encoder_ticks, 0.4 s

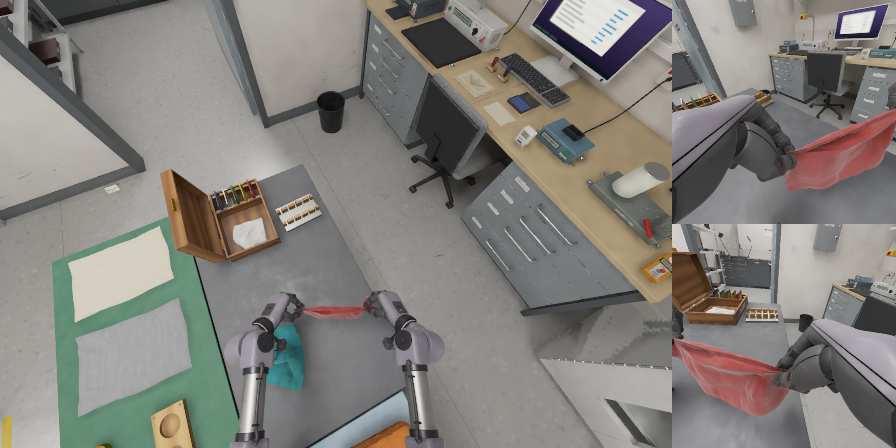R joints -27 -9 107 35 -43 -18, 320 -107 961, 7 51 -86, 99 3 10, 0, tips 14 39 126, 21 51 126, 5 50 125, -12 43 56, -28 40 51. L joints -26 -8 106 35 -43 -18, 325 109 958, 7 -51 -86, -99 4 -10, 0, tips 16 -31 124, 20 -46 124, 5 -44 123, -12 -43 56, -28 -40 51. Torso joints 730. Base. Camera 220 -2 1820, 41 -1 -91, -3 -100 0
1744,1945,3263,2441,1562,1842,0,14,39,126,21,51,126,5,50,125,-12,43,56,-28,40,51,1756,1952,3251,2447,1559,1842,0,16,-31,124,20,-46,124,5,-44,123,-12,-43,56,-28,-40,51,730,0,0,2048

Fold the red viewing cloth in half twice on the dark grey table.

1730,1932,3315,2415,1525,1865,0,16,55,120,20,41,123,5,45,123,-12,43,56,-28,40,51,1744,1941,3304,2420,1523,1867,0,16,-40,121,20,-40,122,5,-41,121,-12,-42,56,-28,-41,51,706,0,0,2048
